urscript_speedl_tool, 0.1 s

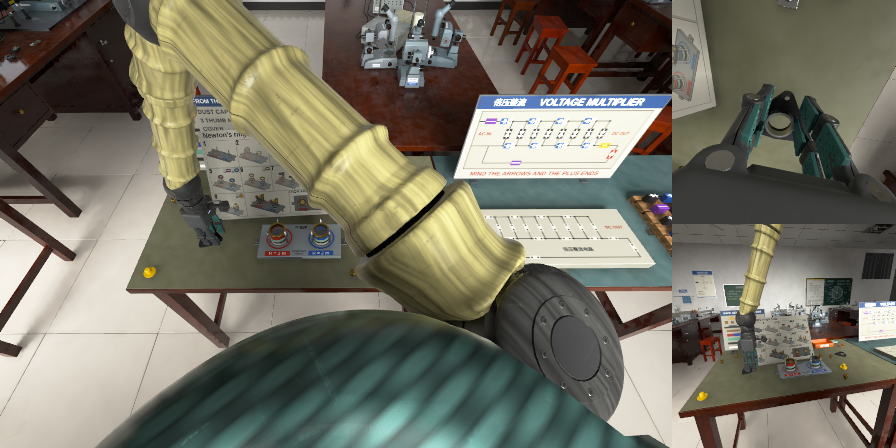R -385 778 531, 0 100 0, -11 0 -99, 35. Base. Head -38 54. Camera 833, 0 81 59, 100 0 0

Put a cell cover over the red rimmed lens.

speedl(in_tool([0.208, -0.049, -0.064, -0.02, 0.01, 0.38]), a=5)
rq_move(196)
set_base([0.000, 0.000, 0.00])
set_head([0.00, 0.00])
